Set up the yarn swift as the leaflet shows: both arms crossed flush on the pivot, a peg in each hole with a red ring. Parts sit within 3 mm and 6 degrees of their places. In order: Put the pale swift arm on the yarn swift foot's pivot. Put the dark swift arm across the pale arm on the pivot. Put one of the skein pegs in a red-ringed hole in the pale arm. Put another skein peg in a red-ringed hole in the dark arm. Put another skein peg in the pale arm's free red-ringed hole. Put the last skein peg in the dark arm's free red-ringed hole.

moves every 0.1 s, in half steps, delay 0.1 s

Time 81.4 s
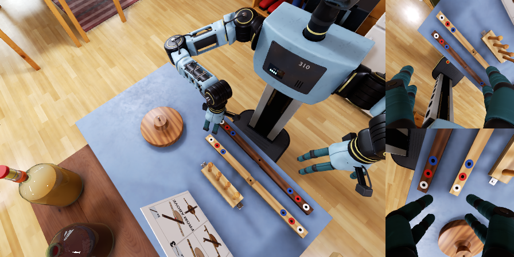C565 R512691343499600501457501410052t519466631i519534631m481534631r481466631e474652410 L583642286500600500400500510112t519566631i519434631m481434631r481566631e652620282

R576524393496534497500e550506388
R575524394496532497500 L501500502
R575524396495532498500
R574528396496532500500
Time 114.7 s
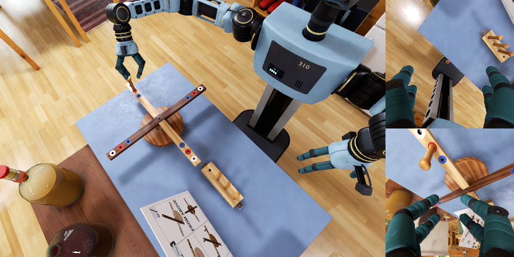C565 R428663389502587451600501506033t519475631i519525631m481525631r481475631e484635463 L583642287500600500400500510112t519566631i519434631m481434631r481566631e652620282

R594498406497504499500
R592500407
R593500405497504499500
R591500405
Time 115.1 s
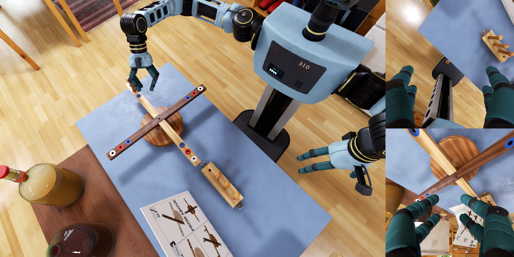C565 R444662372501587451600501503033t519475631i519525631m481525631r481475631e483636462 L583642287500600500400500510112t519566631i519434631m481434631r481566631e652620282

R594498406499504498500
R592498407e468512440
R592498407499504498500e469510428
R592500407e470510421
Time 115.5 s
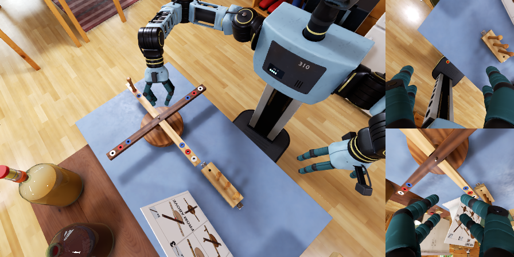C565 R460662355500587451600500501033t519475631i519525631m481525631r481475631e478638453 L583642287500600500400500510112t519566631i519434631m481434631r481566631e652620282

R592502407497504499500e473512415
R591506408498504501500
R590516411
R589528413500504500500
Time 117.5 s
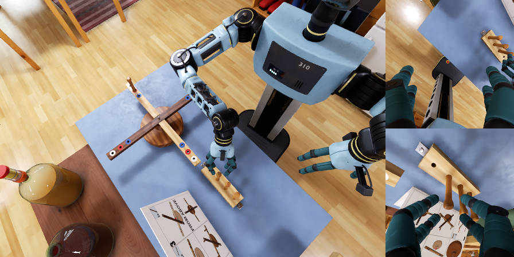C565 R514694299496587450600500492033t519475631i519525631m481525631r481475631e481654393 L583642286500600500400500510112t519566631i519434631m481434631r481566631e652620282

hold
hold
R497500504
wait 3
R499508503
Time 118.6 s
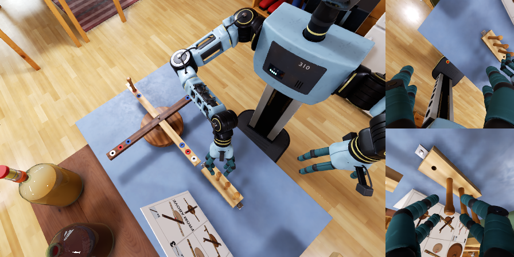C565 R513698299496587450600500492033t519475631i519525631m481525631r481475631e481655394 L583642286500600500400500510112t519566631i519434631m481434631r481566631e652620282

R501518502t500505500i500495500m500496500r500505500
Rt500505500i500495500m500496500r500505500
Rt500505500i500495500m500496500r500505500
Rt500505500i500495500m500496500r500505500
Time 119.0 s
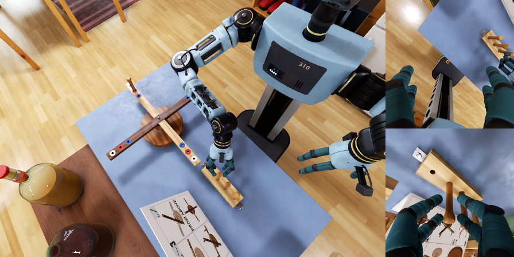C565 R513701299496587450600500492021t519482631i519519631m481520631r481481631e481657394 L583642286500600500400500510112t519566631i519434631m481434631r481566631e652620282

Rt500505500i500495500m500496500r500505500
Rt500505500i500495500m500501500r500501500
Rt500505500i500495500m500501500r500500499
Rt500506500i500495500
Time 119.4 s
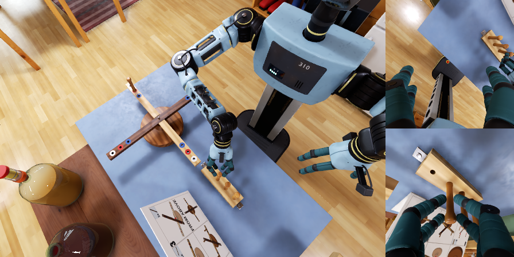C565 R513701299496587450600500492009t519488631i519513631m481519631r481484632e481657394 L583642286500600500400500510112t519566631i519434631m481434631r481566631e652620282

Rt500505500i500495500
Rt500505500i500495500
Ri500495500r500499500
Rt500502499i500496498m500496499r500503499
Rt500507497i500490495m500489497r500510497
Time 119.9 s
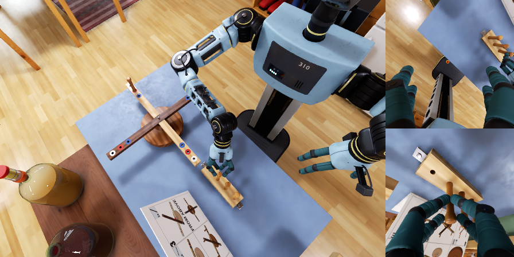C565 R513701299496587450600500492000t519494632i519508632m481520631r481483631e481657394 L583642286500600500400500510112t519566631i519434631m481434631r481566631e652620282

R499492503t500511494i500485492m500483494r500516494
R499484503i500484492m500483494r500517494
R496470502500502500500
R490458503t500510495
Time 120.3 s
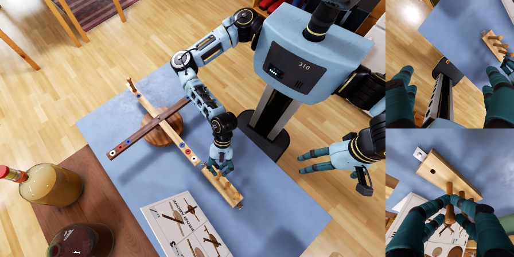C565 R513700299496587450600500492000t519496631i519507631m481517631r481485630e481657394 L583642286500600500400500510112t519566631i519434631m481434631r481566631e652620282

R465448502499508498500
R434440502499514498500
R409436501500520500500
R395432501500520500500
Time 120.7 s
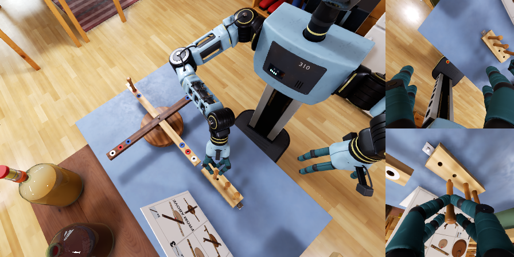C565 R508692299494587450599500488000t519496630i519507631m481517631r481485631e480653395 L583642286500600500400500510112t519566631i519434631m481434631r481566631e652620282

R394434501500522500500
R390436503500522500500
R388444509500524500500e489466514
R383456516500526500500
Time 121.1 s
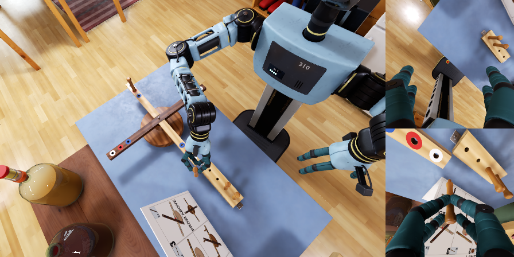C565 R489680299488587452597499475000t519496630i519507631m481517631r481485631e477647398 L583642286500600500400500510112t519566631i519434631m481434631r481566631e652620282

R381472526498528501500
R381486535498528501500
R381496543500528500500
R381500548500528500500
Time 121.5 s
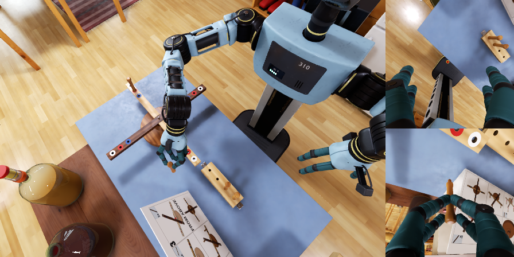C565 R468674302481587454592499460000t519496630i519507631m481517631r481485631e475644402 L583642286500600500400500510112t519566631i519434631m481434631r481566631e652620282

R383500552500528500500
R386500554498526501500
R387498556498526501500
R387498556498528501500
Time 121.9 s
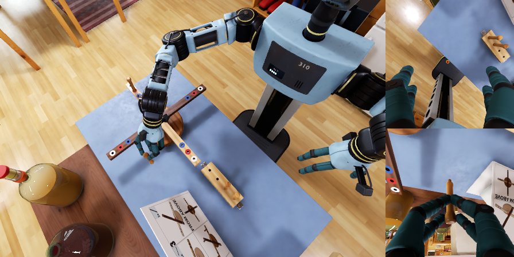C565 R446674311474587458584498445000t519496630i519507631m481517631r481485631e474643408 L583642286500600500400500510112t519566631i519434631m481434631r481566631e652620282

R387498556500528500500e497486513
R389500555500528500500
R397502558500526500500
R410506556501524502500
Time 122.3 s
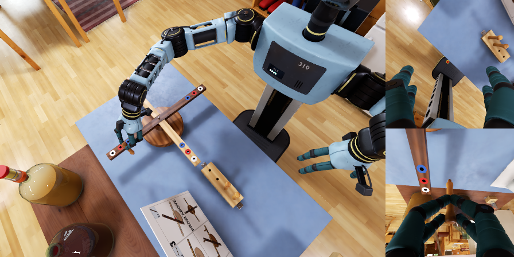C565 R426675321468587462573497432000t519496630i519507631m481517631r481485631e473642411 L583642287500600500400500510112t519566631i519434631m481434631r481566631e652620282

R435514545499516503500
R463518529499510503500
R485516514
hold
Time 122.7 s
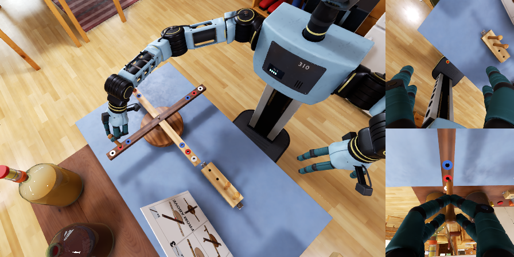C565 R412677329464587466566497424000t519496630i519507631m481517631r481485631e473642412 L583642287500600500400500510112t519566631i519434631m481434631r481566631e652620282

hold
hold
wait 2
R504498500
hold
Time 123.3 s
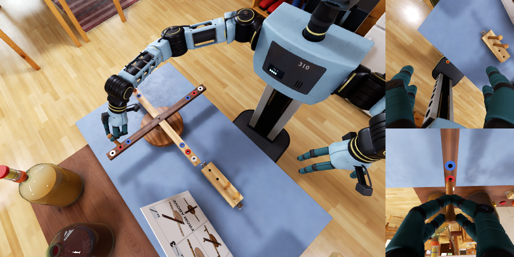C565 R412678330463587466565497424000t519496630i519507631m481517631r481485631e473642412 L583642287500600500400500510112t519566631i519434631m481434631r481566631e652620282

hold
hold
R502500499
R498504496
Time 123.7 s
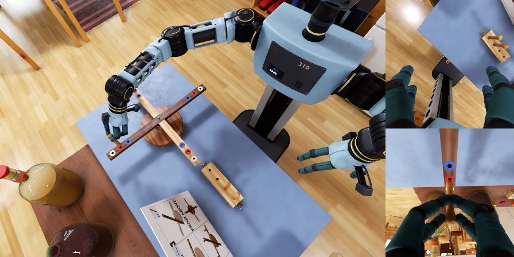C565 R412678329463587466565497424000t519496630i519507631m481517631r481485631e473642412 L583642287500600500400500510112t519566631i519434631m481434631r481566631e652620282

R498506496
R499508498
R502512499
R503514501
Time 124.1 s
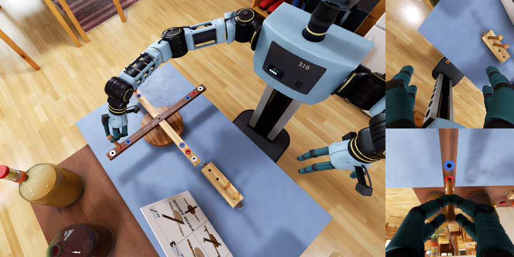C565 R411679329464587466565497424000t519496630i519507631m481517631r481485631e473643411 L583642286500600500400500510112t519566631i519434631m481434631r481566631e652620282

R504516503
R502516504
R501514502
R501510502
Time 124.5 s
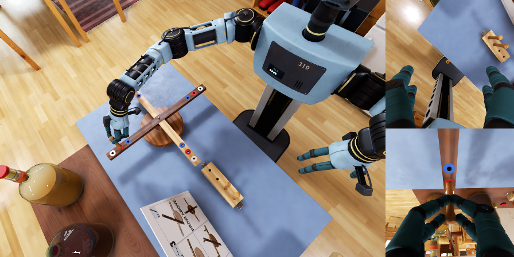C565 R411683329463587466565497424000t519496630i519507631m481517631r481485631e473644412 L583642287500600500400500510112t519566631i519434631m481434631r481566631e652620282

R503506501
hold
hold
hold
R501498502t500507496i500487493m500485494r500514494
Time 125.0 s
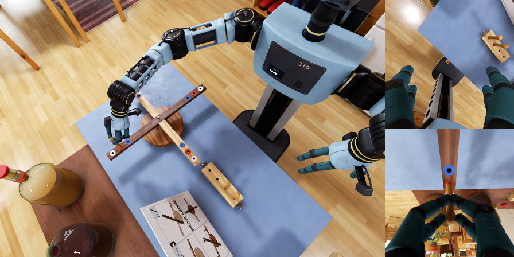C565 R412684329463587466565497424000t519496630i519507631m481517631r481485631e473645412 L583642287500600500400500510112t519566631i519434631m481434631r481566631e652620282

Rt500498498i500498497m500493497r500506497
Rt500487501i500510500m500501500r500496500
Rt500485501i500515501m500504501r500493501
Rt500487501m500505500r500493500
Rt500493500m500504500r500495500
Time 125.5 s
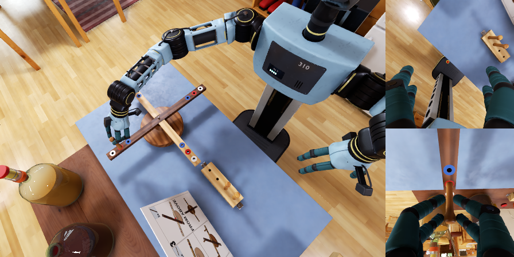C565 R411684329463587466565497424016t519483631i519516631m481519631r481481631e473645412 L583642287500600500400500510112t519566631i519434631m481434631r481566631e652620282

Rm500502500r500498500
hold
R504488503t500496500i500504500m500503500r500497500
R505472502
R526462494500496500500
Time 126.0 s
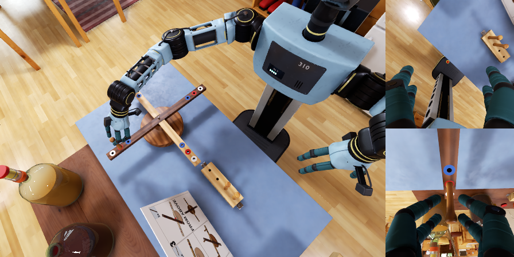C565 R411683329464587466565497424028t519478631i519522631m481522631r481477631e473645412 L583642287500600500400500510112t519566631i519434631m481434631r481566631e652620282

R562464480500488500500
R596474468500480500500
R615484461500476500500e498500510
R624492458502474499500e500500504
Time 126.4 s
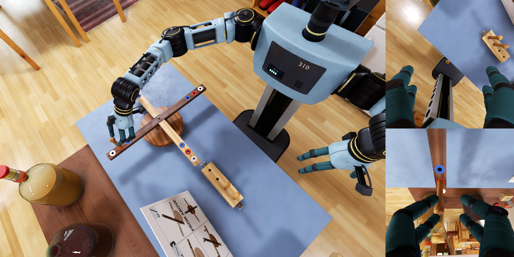C565 R420677325465586464569498428033t519475631i519525631m481525631r481475631e472643413 L583642287500600500400500510112t519566631i519434631m481434631r481566631e652620282

R628496457502474499500
R629498458502474499500
R628498457500474500500
R629500458500472500500
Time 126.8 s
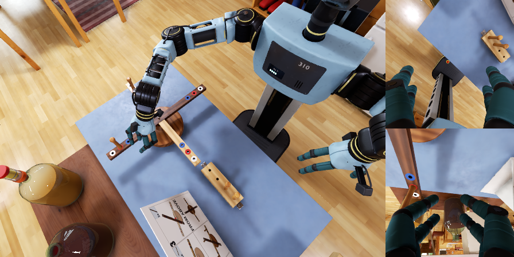C565 R442676317470587460579499439034t519475631i519525631m481525631r481475631e472644414 L583642286500600500400500510112t519566631i519434631m481434631r481566631e652620282

R630500456499472498500
R628500457501472497500
R628498457502474499500e512500452
R629502458500474500500e514498451
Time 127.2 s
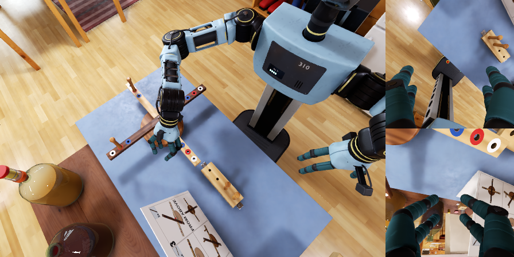C565 R465676309477586455588499453034t519475631i519525631m481525631r481475631e474645409 L583642287500600500400500510112t519566631i519434631m481434631r481566631e652620282

R627506459500474500500
R624518458500474500500
R623530459500474500500
R619540461500474500500
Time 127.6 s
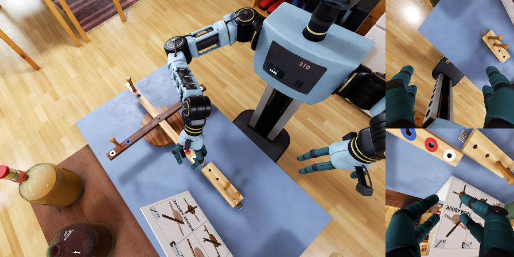C565 R487678301484587453595500467034t519475631i519525631m481525631r481475631e476645400 L583642286500600500400500510112t519566631i519434631m481434631r481566631e652619282

R617546462499474498500
R613548462499476498500
R607548465499478498500
R589544472498482501500
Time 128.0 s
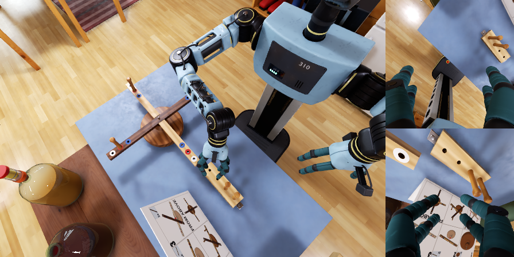C565 R508686293492587451598500482034t519475631i519525631m481525631r481475631e482650389 L583642286500600500400500510112t519566631i519434631m481434631r481566631e652619282

R561538483498486501500
R532530493
hold
hold
